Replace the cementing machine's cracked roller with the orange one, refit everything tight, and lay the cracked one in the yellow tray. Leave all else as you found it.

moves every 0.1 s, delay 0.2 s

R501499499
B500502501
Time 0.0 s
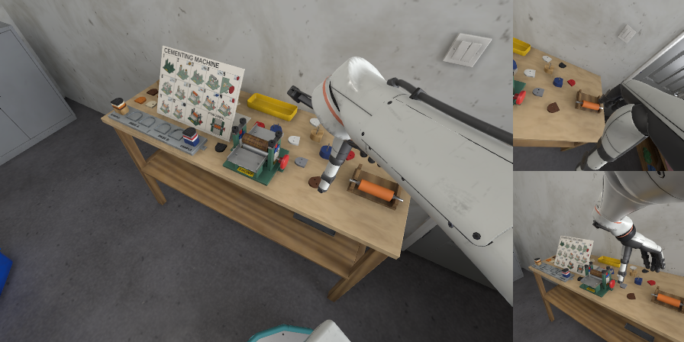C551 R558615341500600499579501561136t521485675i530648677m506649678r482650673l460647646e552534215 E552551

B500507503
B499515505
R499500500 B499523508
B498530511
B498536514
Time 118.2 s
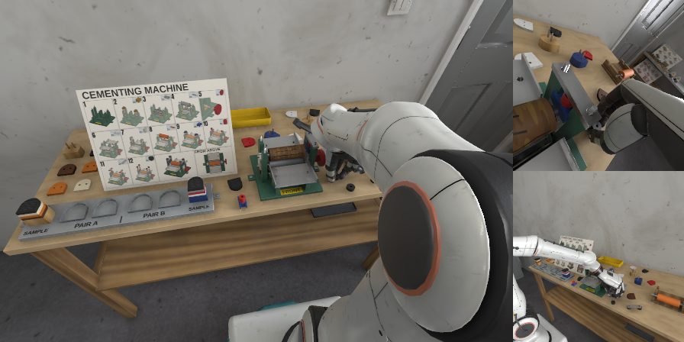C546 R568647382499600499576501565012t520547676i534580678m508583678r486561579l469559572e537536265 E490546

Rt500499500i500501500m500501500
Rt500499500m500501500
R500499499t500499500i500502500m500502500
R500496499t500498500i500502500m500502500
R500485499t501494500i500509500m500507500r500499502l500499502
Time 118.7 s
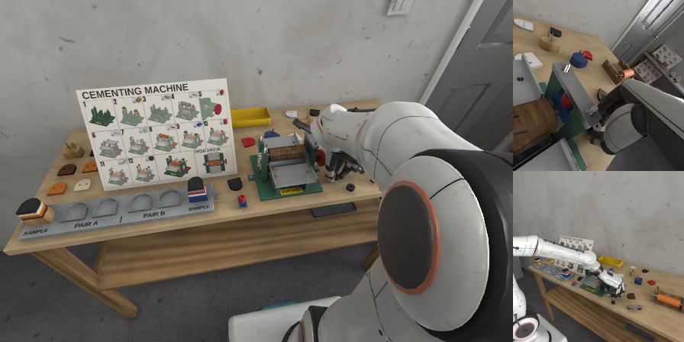C546 R568647383499600499576501565017t520545676i534581678m508585678r486561579l469559572e537536265 E490546

R500472500t501490500i500515500m500511500r500498506l501498505
R501460500t501494500i500511500m501508500r501495507l502496506
R500453500t500499500r500498508l501498507
R499450501500501500500r500500505
R496450502499503500500t500501500r500501505l500501504
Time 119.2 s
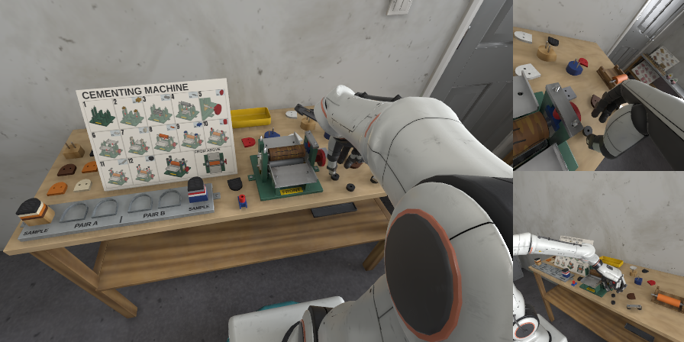C546 R568634382499600500576501565038t521536676i534596678m508596678r486557586l470556578e537536260 E490546

R488453505499508500500r500500503l501500503
R479458509499514500500r500500503
R469470513499520500500r500499502l500499502
R462484516499525501500l500500501
R461502517499525501500
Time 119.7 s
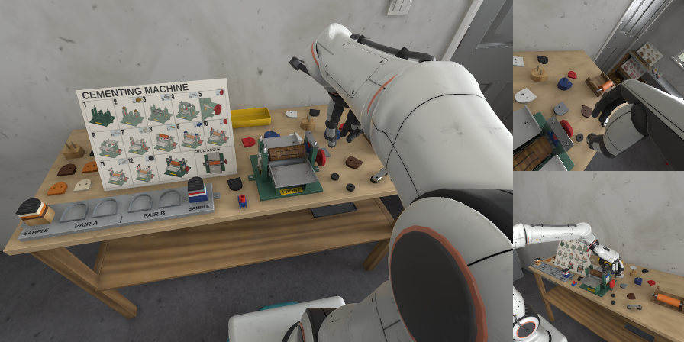C546 R561609385500600500585500552037t521538676i534596678m509596678r486558593l470556584e537536259 E490546

R467517514499521500500
R479525509499513500500
R491523504499506501500
R499514500
hold
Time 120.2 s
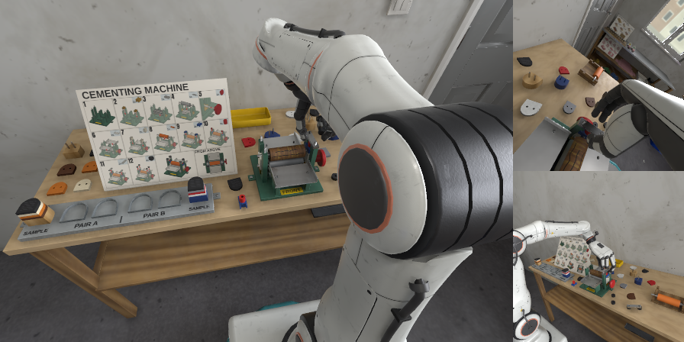C546 R546614392500600500598500519037t521538676i534596678m509596678r486557594l470556584e535537278 E490546

R500500499
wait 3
Rt500504500i499495500m500495500
hold
Ri500495500m500494500
Rt500503500i500495500m500494500
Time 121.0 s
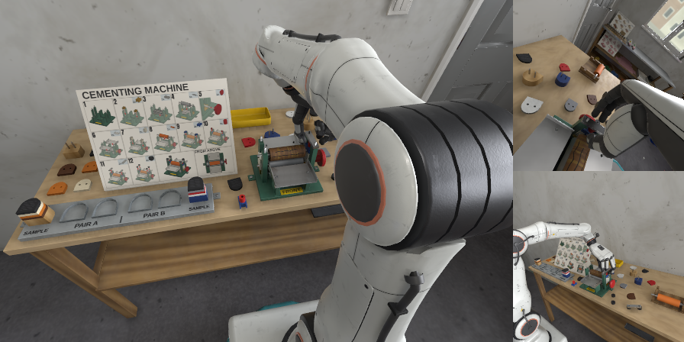C546 R545616392499600500598501518035t521538676i534595678m509595678r486557594l470556585e534537280 E490546

Rt500503500i500495500m500494500
Rt500503500i500495500m500494500
Rt500503500i500495500m500494500
Rt500504500i500495500m500494499
Rt500504500i500495500m500499499
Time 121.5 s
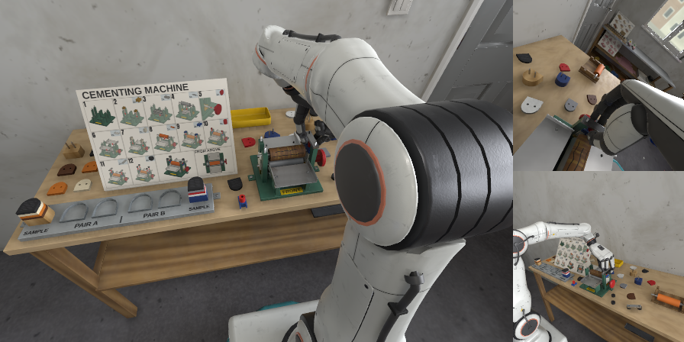C546 R545617392499600499598501518020t521544676i534586678m509585678r486557594l470556585e534537280 E490546

Rt500499500i500499500m500498499
Rt500505499i499498499m500495498r500500499l500500499
Rt501511497i499495498m499492497r500500496l501500496
Rt501515495i499493497m499491496l501501496
Rt501514496r500500496l501501496
R500496499i499493497m500491496r500500496l501501496
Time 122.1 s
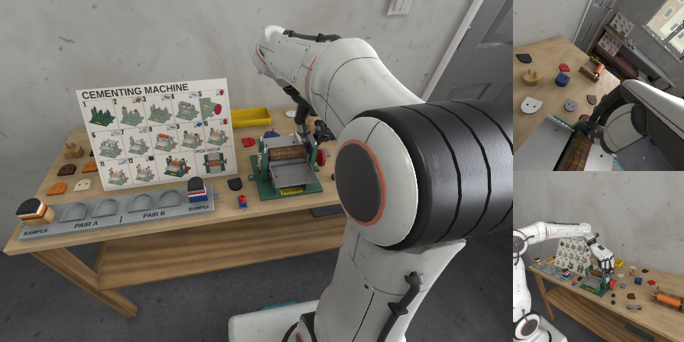C546 R545617392499600500598501518014t521547676i533582678m509582678r486557592l470556583e534537280 E490546

R500490499r500500496
R500486499i498493498r500501496l500501497
R500484500r499501496l500501497
R500488499
R500494499m499491497r499501496l500501497
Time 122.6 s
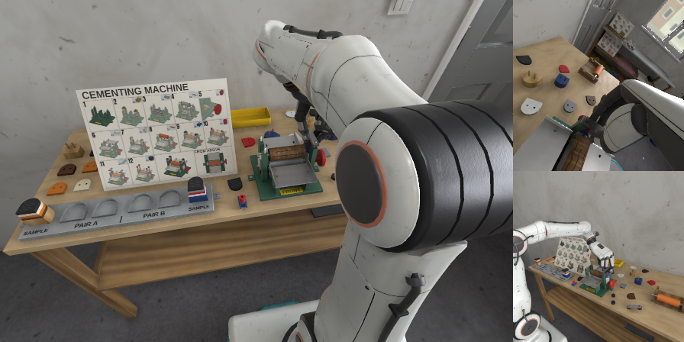C546 R545613392499600500598501518013t521547676i534582677m509582678r486557586l470557577e534537280 E490546

hold
R501499500
Rt501514496r500502499l500501499
hold
R502498498500499500500
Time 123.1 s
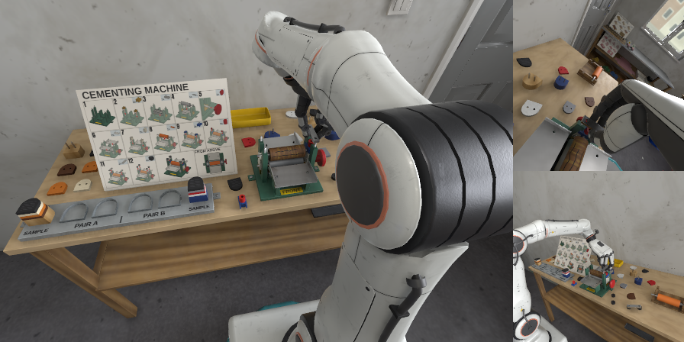C546 R545611392499600499598501518013t521547676i533581678m509581679r486558581l469559573e534537279 E490546

R511493494500494500500r500502499
R522488489500488501500
R533493483499482502500
R541502479499477501500
R543509478500476501500
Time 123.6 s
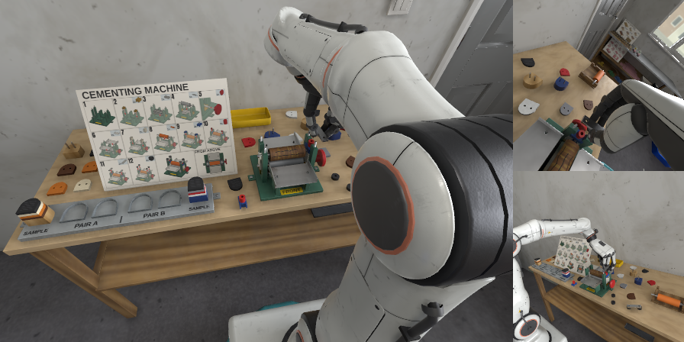C546 R552608389498600499595502531013t521547676i533581678m509581679r486561579l469560572e536536274 E490546

R541513478500477501500
R533524482500482500500
R524535487501487500500
R512542494501493500500
R504544498
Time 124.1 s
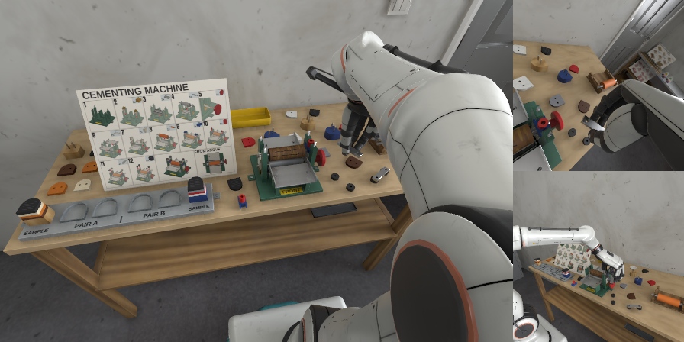C546 R572619378496600496574506567013t521547676i533582678m509581679r486561579l469560572e536536255 E490546

R500546499
R499544499
R499538499
R499527499
R500514499
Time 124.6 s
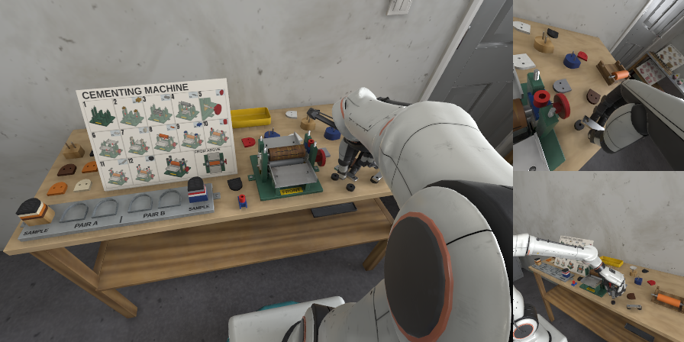C546 R573640378496600496573506568013t521547676i533582678m509581679r486561579l469560572e536536259 E490546

hold
R500501499
hold
hold
R500502500t500511497i500495498m499494497
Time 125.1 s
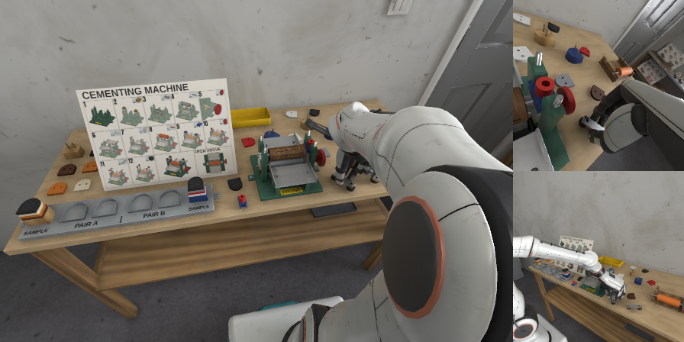C546 R573645378496600496573505568013t522547676i533581678m509581678r486561579l469560572e537536261 E490546

Rt500504499i500498499m500498499
Rt500499500i500501500m500501500
Rt500499500i499502500m500502500
Rt500499500i500503500m500502500
R500497500t500498500i500503500m500503500
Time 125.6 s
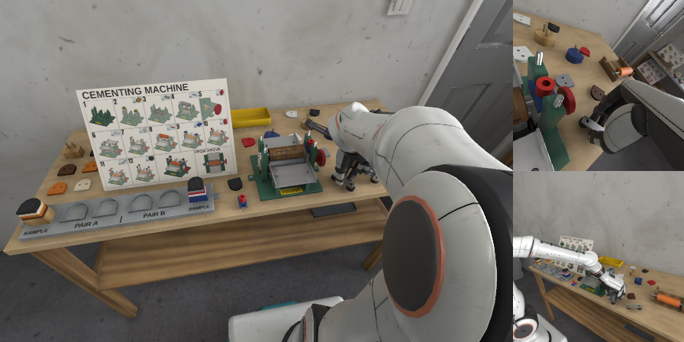C546 R573645378497600496573505568016t521545677i533582678m509582678r486561579l469560572e537536262 E490546

R500485500t500495500i500507500m500507500r500499502l500499502
R500471500t500493500i500508501m500511500r500500505l500500504
R500459500t500496500m500508500r500498505l500498505
R498453501499502501500t500499500r500497509l501497508
R493451504497505503500t500501500i500501500
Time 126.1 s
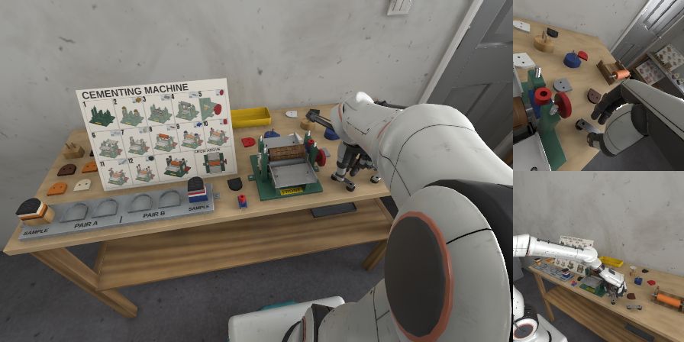C546 R573638378497600497573505568031t521539677i533591678m509591678r486561583l468559575e536536259 E490546

R486455509495509505500r499501505l501500502
R477463515493515508500t500501500r500500503l501500502
R469471519492520512500
R464480521492522515500r500499502l501499503
R463487521492523516500
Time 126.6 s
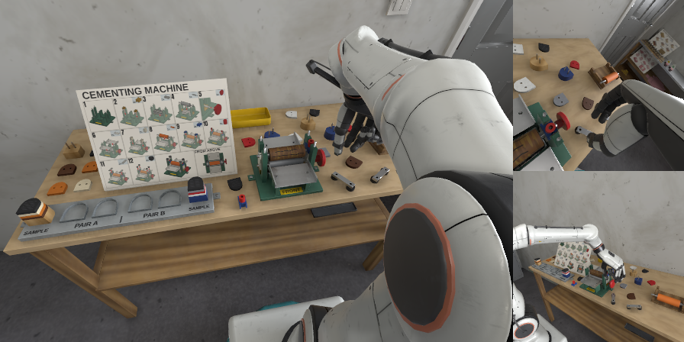C546 R565614382487599492584516553032t521539677i533593678m509593678r486558592l470556582e537536261 E490546

R467495519494521515500
R473503515496517513500r500500501
R485515508497509510500
R495525503498503507500
R500529500499501506500
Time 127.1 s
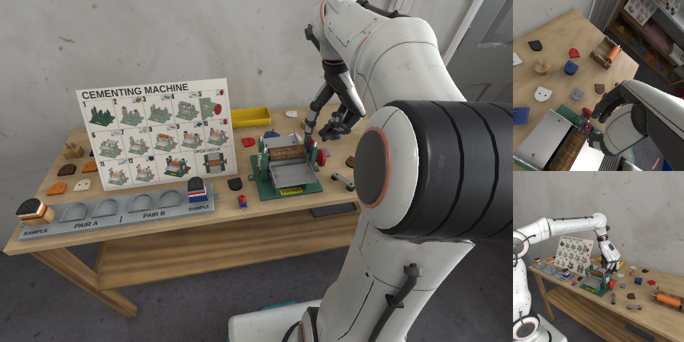C546 R547612392459591492589542517032t521540677i533593678m509593678r486557594l470556585e539538283 E490546

R501524499500500505500
R499513499
R496504498
R496499498
R497499499
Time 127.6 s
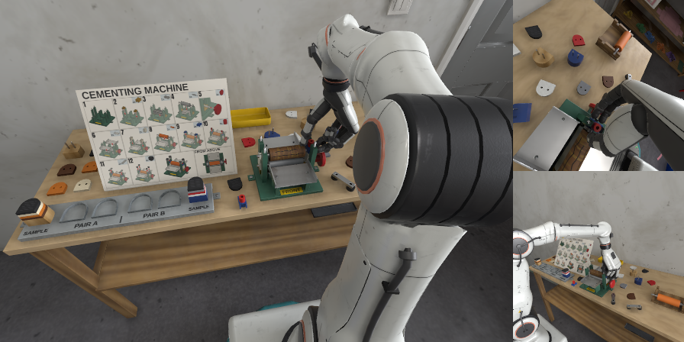C546 R546622392453588491586548516032t521540677i533593678m509593678r486557594l470556585e539538285 E490546

R496498499501500496500
R495496499502500492500i501499499m500499499
R495495498502500489500
R496495498502500489500m500498499
R496495499502500489500
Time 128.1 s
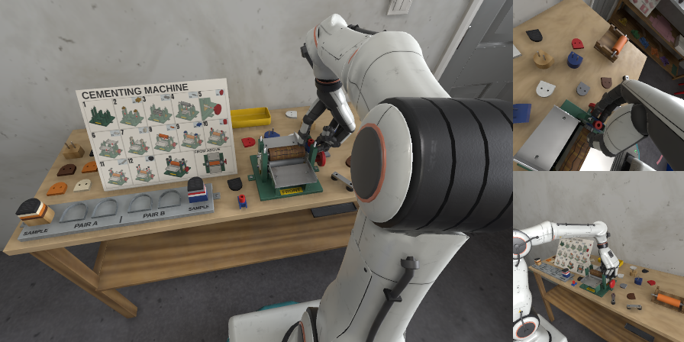C546 R544621392460591493590540517034t521540677i534595678m509595678r486557594l470556585e538538283 E490546

R496496499502500489500i499498500m500497499
R496496499502500490500i499498500
R496496499502500490500i499497500
R496496499502500489500m500497499
R496496498502500489500
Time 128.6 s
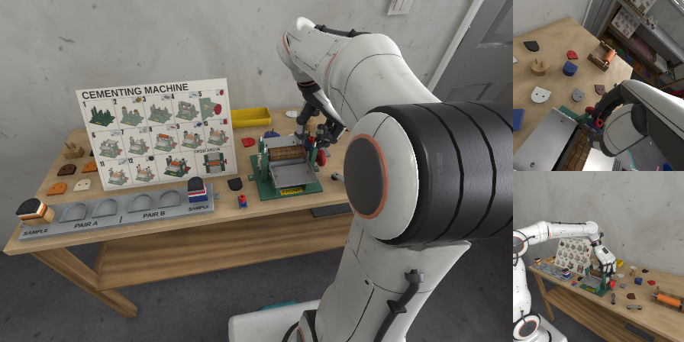C546 R544619391481598497597519518033t521540677i534594678m509594678r486557594l470556585e536537280 E490546

R496496498502500489500
R496497499501500490500i500497499m500497499
R498498499501500494500
Rm500496500
R499499499500500500500i499496499
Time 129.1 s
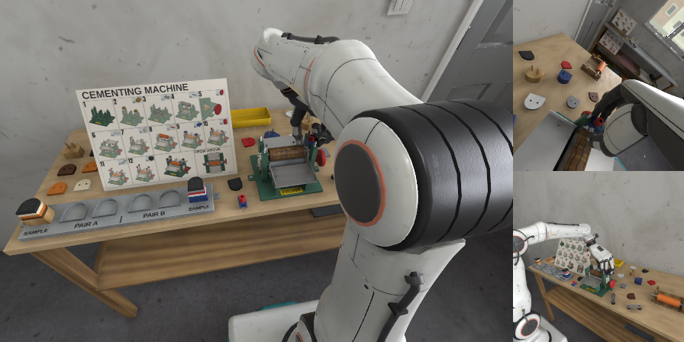C546 R543618391499600499598502518033t521540677i534594678m509594678r486557594l470556585e534537280 E490546

hold
hold
Rt500502500i500498500
Rt500505500i500499500m500498499
Ri500499500
Rt500504500
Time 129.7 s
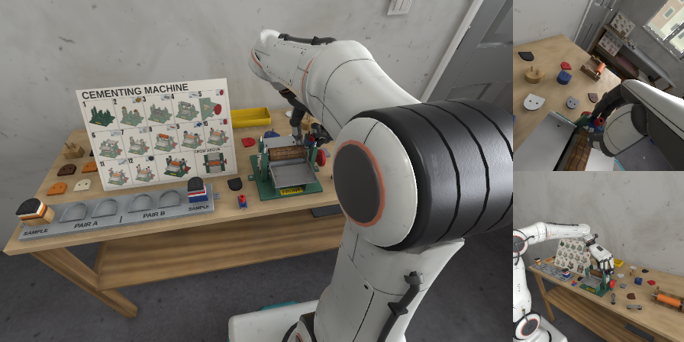C546 R543618391499600499598501518032t521540677i534594678m509594679r486557594l470556585e534537280 E490546

Rt500504500
Rt500504500m500498499
Rt500504500
Rt500503500
Rt500503500m500498499
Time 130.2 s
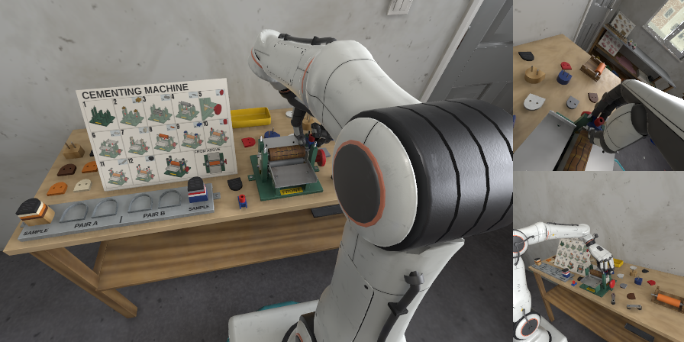C546 R543618391499600499598501518026t521547677i534595679m509594679r486557594l470556585e534537280 E490546

Rt500503500
Rt500503500
Rt500503500m500499499
Rt500503500
Rt500503500
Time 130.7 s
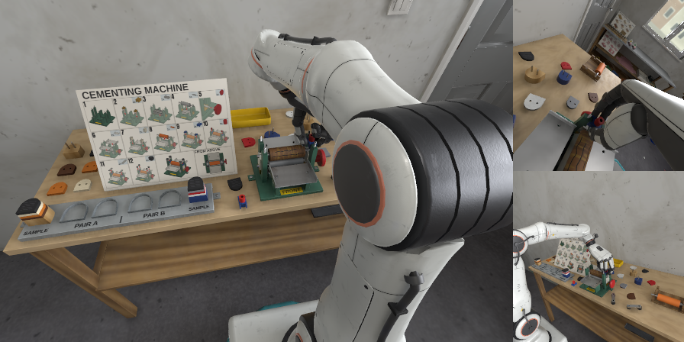C546 R543618391499600499598501518021t522552677i534595679m509595678r486557594l470556585e534537280 E490546

Rt500499500
Rt500503498i499495499m499497499r500500498l500500499
Rt500508497i499492498m499494498r500500496l500500496
Rt501511496i499491498m499493498r500500496l501500496
R500497499m500494498r500500496l501501496
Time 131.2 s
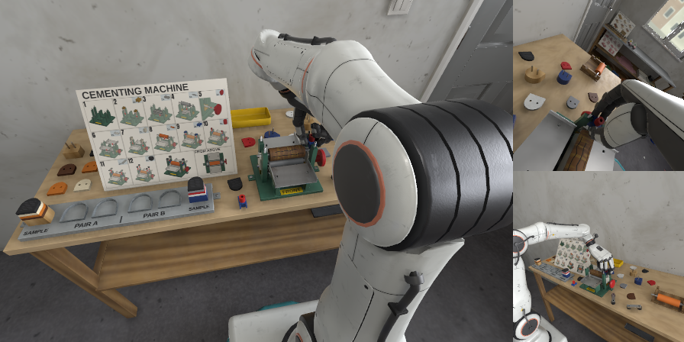C546 R543618391499600499598501518020t522554676i534595679m509595678r486557594l470556584e534537280 E490546

R500489499r500500496l501501496
R500481499r500500496
R500477499r500501496l500501497
R501479500i499493498r500501496l500501497
R501487500
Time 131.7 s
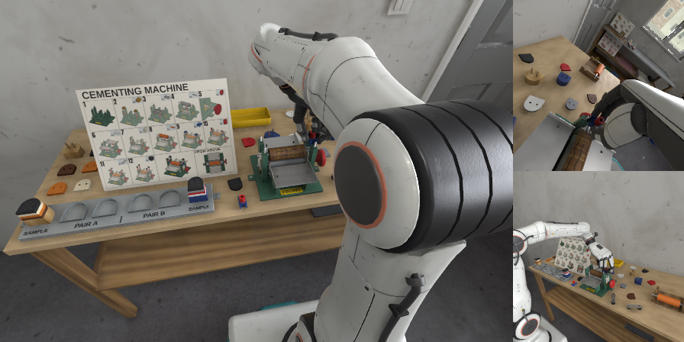C546 R543614391499600499598501518018t522555676i534593678m509594678r486557587l470557578e534537280 E490546

Rr500501496l500501497
hold
R501500499
Rr499502498l500501499
hold
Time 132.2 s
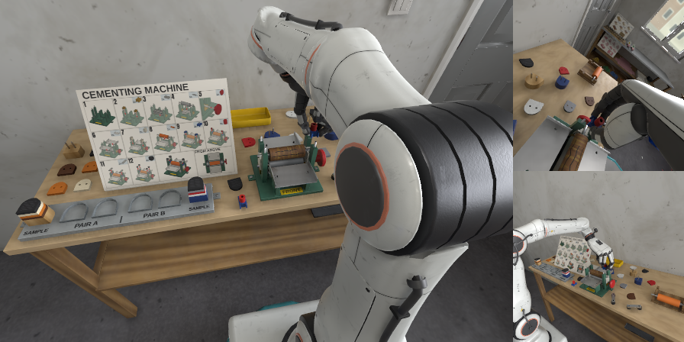C546 R543609391499600499598501518018t522554676i534593678m509594677r486559581l469559573e534537279 E490546

R508502500
R521506501
R534511502
R542515503501500501500
R546518504
R547519504501501500500
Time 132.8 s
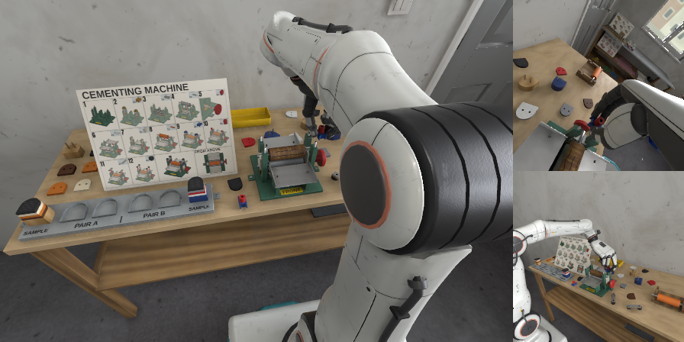C546 R551611392499600499598501518018t522554676i534593678m509594677r486560580l469560572e535537279 E490546

R546519504
R547519503
R547519503502500500500
R546519504
R547519504
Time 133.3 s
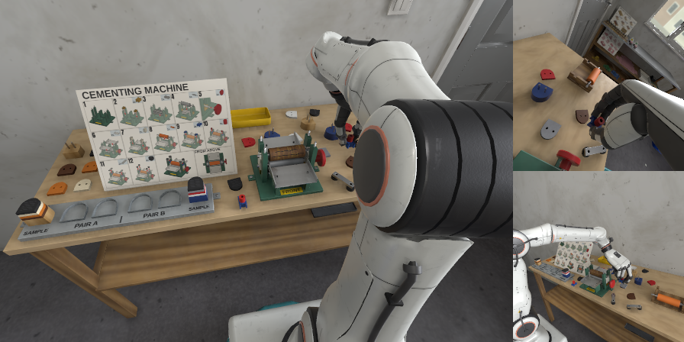C546 R576622394497600499598503518018t522554676i534593678m509594677r486560580l469560572e539537282 E490546

R546519504501501499500
R545519504
R544520504502501499500
R539521503
R533522502
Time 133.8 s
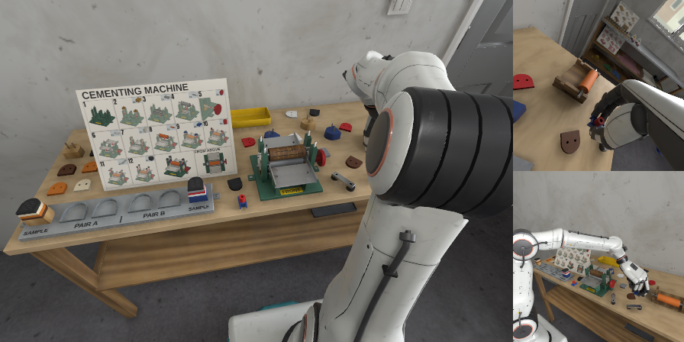C546 R601633397495600501598505517018t522554676i534593678m509594677r486560580l469560572e544540290 E490546

R525523502501500499500
R516523501
R508517500
R502507500
hold
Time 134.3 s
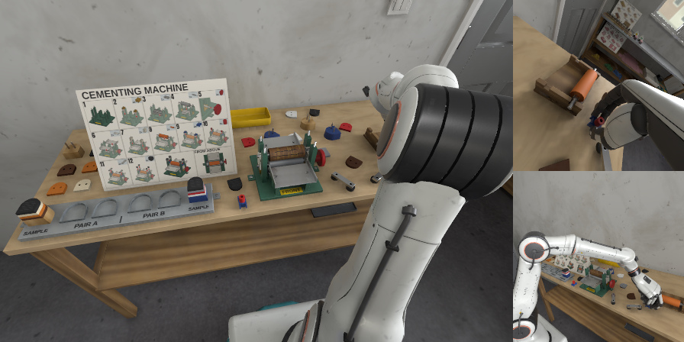C546 R616646398495600502598505517018t522554676i534593678m509594677r486560580l469560572e551543297 E490546

hold
R499501500t501505498i500497499m500498499
R499502500t500499500i500499500m500499500
Ri500501500m500501500
Rt500499500i500502500m500502500
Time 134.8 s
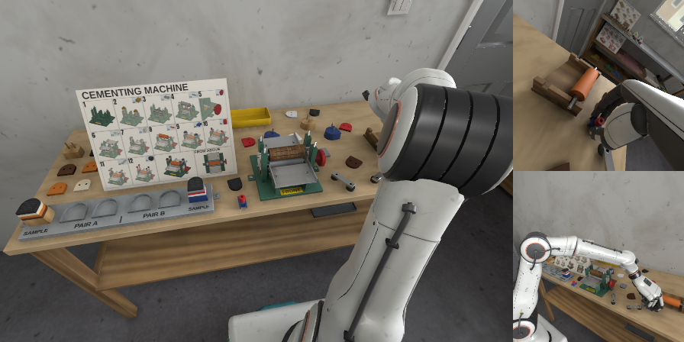C546 R617647399496600502599504517018t521553676i534592678m509593677r486560580l469560572e551543298 E490546

R499501499t500499500i500504500m500503500
R499497499t500498500i500504501m500504501
R500483499t500486500i500511501m500511501r500500504l501497503
R500467500t500480500i500515500m500515500r500498505l500498504
R500452499t500480500i500513499m500513500r500496506l501497508
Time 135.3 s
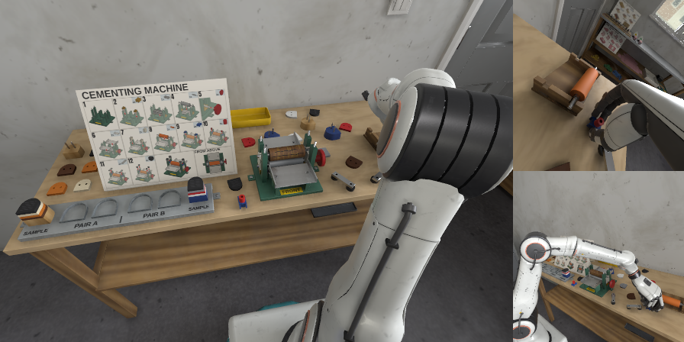C546 R617647398496600502599504517024t521550676i533595678m509596677r486560580l469560572e551543297 E490546

R498447499i500506500m500506500r500498508l500500505
R488447498500494500500i500499500m500500501l501500503
R475455497500488500500t501498500i500497500m500497500r500501505l501500502
R461468495500481500500i500497500m500496500r500500503l501500502
R451482494499475500500r500500503l500500502
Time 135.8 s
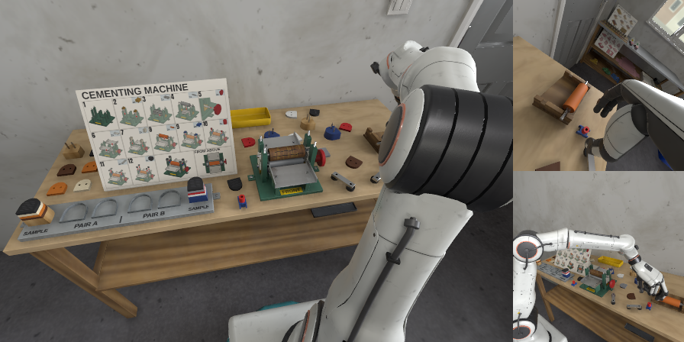C546 R615624399496600503598503520061t521528676i533610678m509611678r486557590l469557580e548540290 E490546

R445490493499472500500l500500502
R444491493500472500500
R444491493500472500500l501499501
R444491493500472501500l501499501
R444492493500472501500
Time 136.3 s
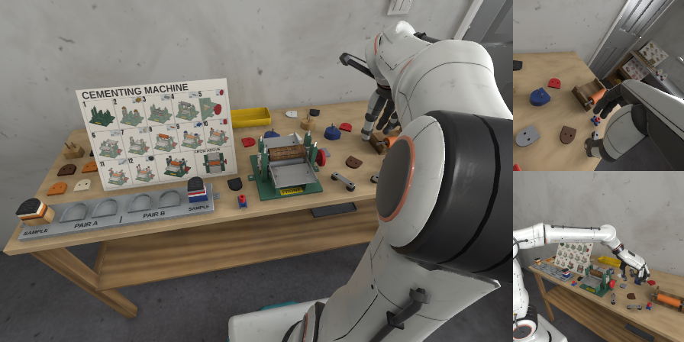C546 R590613396497600500579502561059t522527676i533607678m509607678r486557594l469556583e540536272 E490546

R444491493501472501500
R444491493501472501500
R444492493500472501500
R444492493500472502500
R445493493500472502500
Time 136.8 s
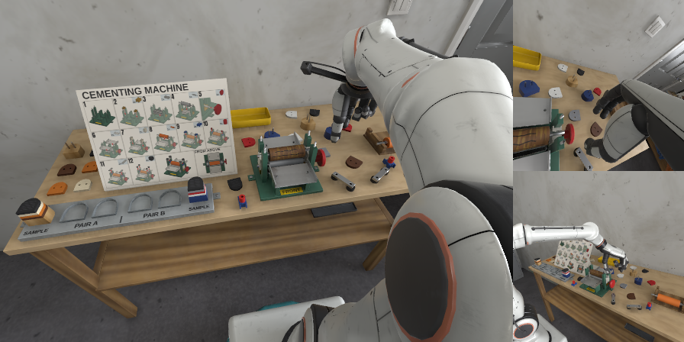C546 R560608392499600500539501592059t522527676i533607678m509607678r486557594l470555584e536536258 E490546

R446499494500473502500
R451509494500475502500
R467528496500483502500
R484544498500492502500
R495545500
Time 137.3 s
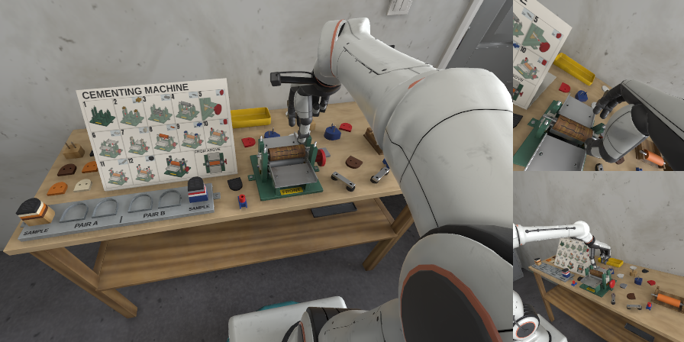C546 R531607389500600499489501599059t522527676i533607678m509607678r486557594l470555584e537536253 E490546

R500536499
R501519499
R501507499
hold
hold
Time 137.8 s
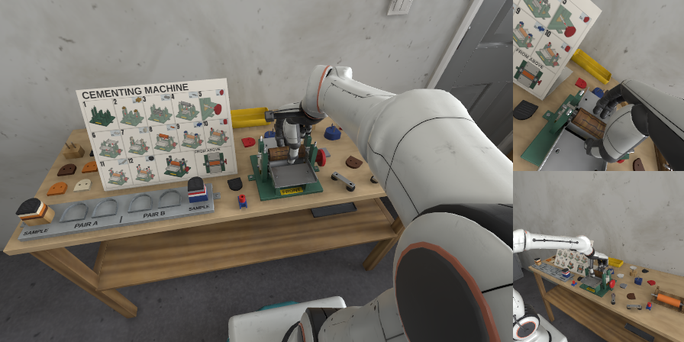C546 R527626388499600499482501598059t522527676i533607678m509607678r486557594l470555584e537536256 E490546

Rt500502500i500497500m500497500
Rt500504500i500495500m500495500
Ri500495500m500495500
Rt500504500i500495500m500495500
Ri500495500m500495500
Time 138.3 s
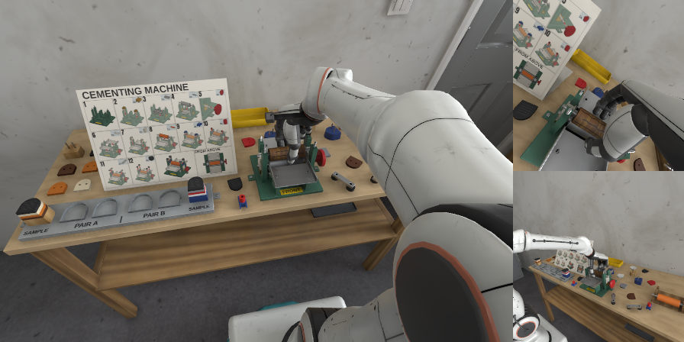C546 R527626388499600499482501598052t522529676i533603678m509603678r486557594l470555584e537536256 E490546

Rt500503500i500495500m500495500
Rt499503500i500495500m500495500
Rt499504500i500495500m500495500
Rt500504500i501500500m500499500
Rt500504500i500501500m500501500
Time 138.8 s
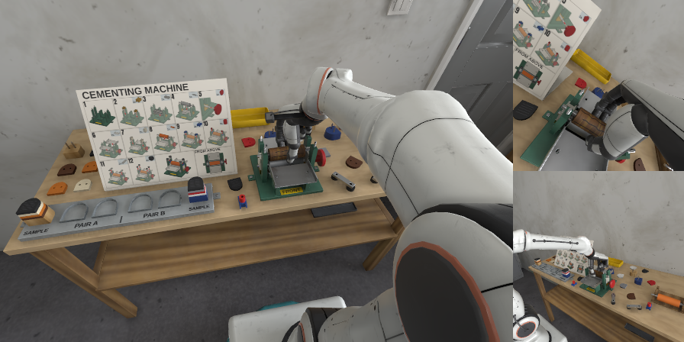C546 R527626388499600499482501598041t521534676i533596678m509596678r486557594l470555584e537536256 E490546

Rt500504500
Rt500504499i499496499m500496499
Rt501515497i499490498m500490497r500500496l500501497
Rt502526492i498485496m499485494l501500496
R500498500t503529491i498485496m499485494r500500496l501501496
R500491500t503530491i498484496m499484495r500500496l501501496
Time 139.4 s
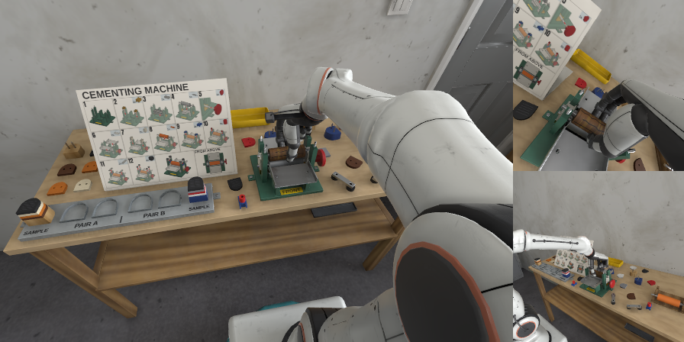C546 R527626388499600499482501598035t521538676i533594678m509595678r486557593l470556583e537536256 E490546

R500481500t503529491r500500496
R500473499r500501496l500501497
R501469500m499485494r500501496l500501497
R501465500
R501463500r500501496l500501497
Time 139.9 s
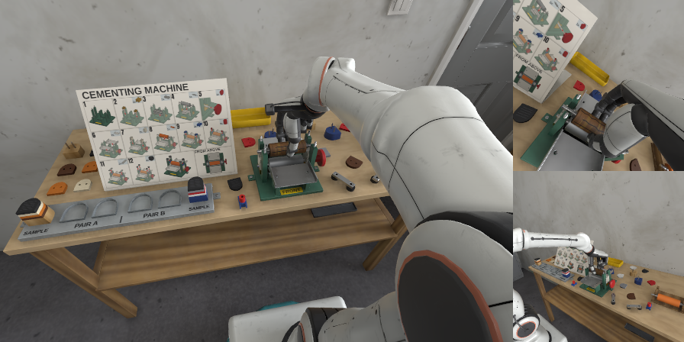C546 R527618388499600499482500598033t521538676i533593678m509593678r486558586l470558577e537536254 E490546

R500468499
R500476499
R501486500r499502498l500501499
hold
hold
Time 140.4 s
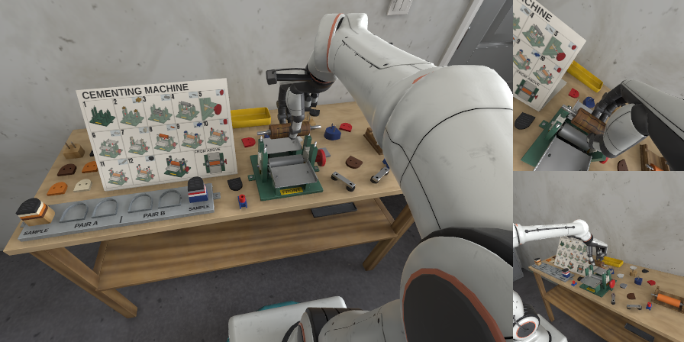C546 R527602388499600500482500598033t521538676i533593678m508593678r486559581l469559573e537536253 E490546

hold
R497499514502499502500
R494499530504498504500
R492500543505497506500
R491499548507496507500
